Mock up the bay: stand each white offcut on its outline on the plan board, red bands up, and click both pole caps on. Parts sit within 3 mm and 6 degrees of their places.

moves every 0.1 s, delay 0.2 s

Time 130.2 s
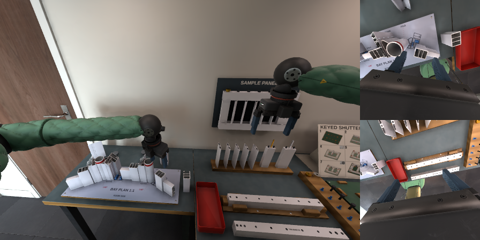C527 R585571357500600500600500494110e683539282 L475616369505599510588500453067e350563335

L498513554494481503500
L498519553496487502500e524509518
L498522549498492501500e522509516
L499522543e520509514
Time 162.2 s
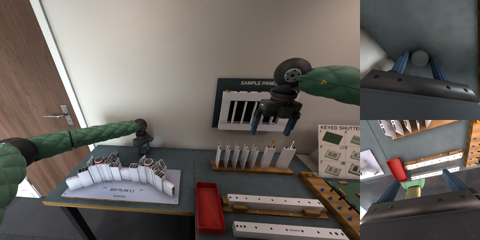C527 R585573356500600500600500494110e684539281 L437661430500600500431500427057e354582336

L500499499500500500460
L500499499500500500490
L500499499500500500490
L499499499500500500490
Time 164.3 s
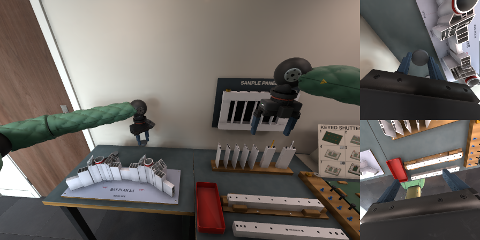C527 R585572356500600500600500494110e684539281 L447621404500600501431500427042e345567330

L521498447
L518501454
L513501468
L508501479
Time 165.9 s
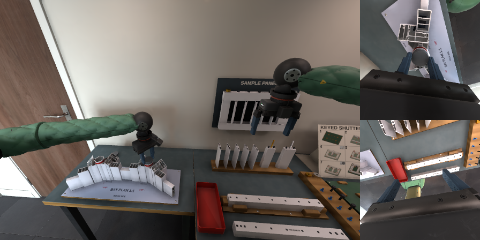C527 R585572357500600500600500494110e684539281 L460625374500600500431500427042e343568327

L499509498
L499512499
L499514499
hold
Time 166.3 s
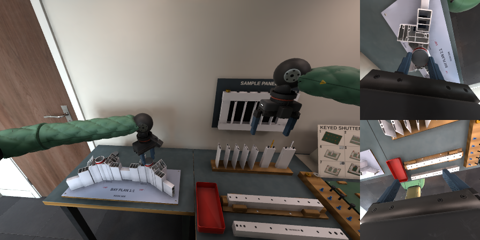C527 R585573357500600500600500494110e684539282 L460626375500600500431501427042e343569328

hold
L500506499
L500499499
L499496499
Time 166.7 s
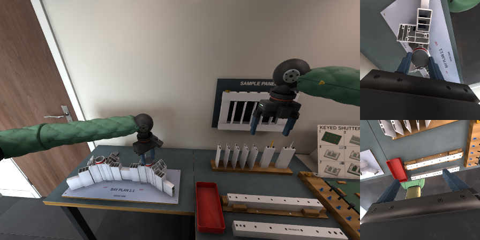C527 R585573357500600500600500494110e683539282 L460626375500600500431500427042e343570329

L499493498
hold
hold
hold
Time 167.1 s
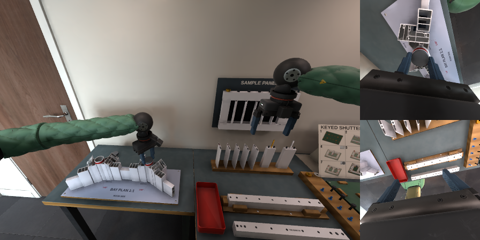C527 R585572356500600500600500494110e684539281 L460625374500600500431500427042e343569327

hold
hold
hold
L500500499
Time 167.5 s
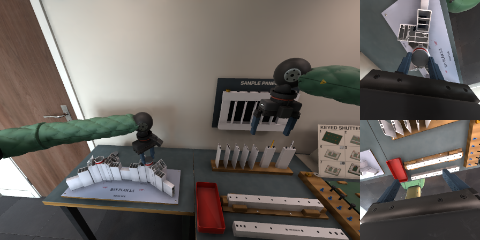C527 R585572357500600500600500494110e684539281 L460625374500600500431500427042e343569327

L500502499500500500510
L499502499
hold
hold
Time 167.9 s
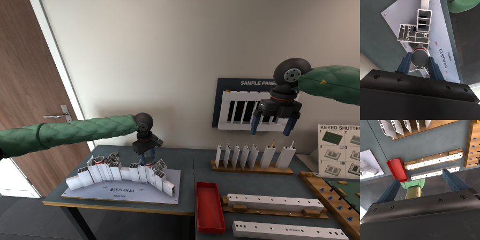C527 R585572357500600500600500494110e684539281 L460626375500600500431500427046e343569328

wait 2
L499487499e503494503
L497476501500500500505e501488502
L487477508
L475488516
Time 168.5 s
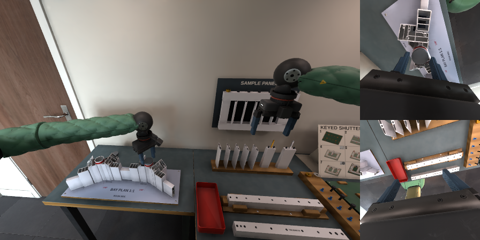C527 R585573357500600500600500494110e684539281 L460623374500600500431500427052e343569327

L462503526
L453516532
L450523534
L450526534e490507487
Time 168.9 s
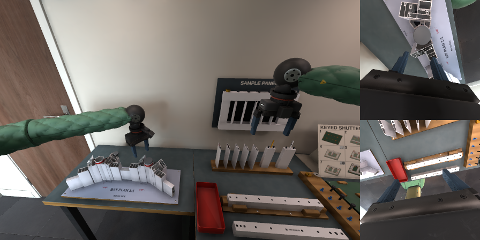C527 R585572357500600500600500494110e684539281 L445622385500600499431500427057e336567320

L450527534e492507489
L452525533e494507492
L451526533
L451527534
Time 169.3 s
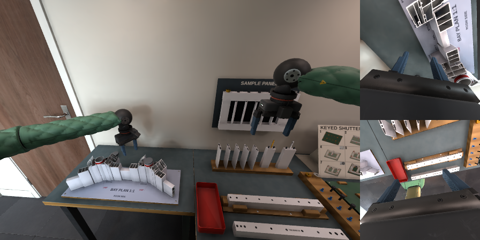C527 R585573357500600500600500494110e684539281 L426632398500600499431499427057e333570315

L452526534
L452527534
L453525533e506507507
L457523530
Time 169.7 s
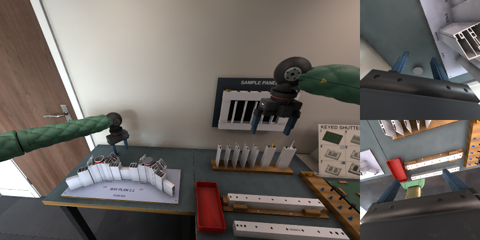C527 R585572357500600500600500494110e684539281 L403645415500600499431500427057e331573312

L468516523
L478512515
L491504507
hold
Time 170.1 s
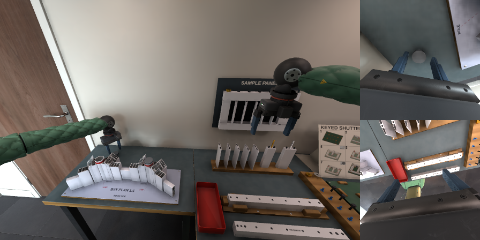C527 R585572356500600500600500494110e684539281 L388653424500600499431500427057e332575313

L501498500
hold
L501500499
L501506499
L501512499501500500500
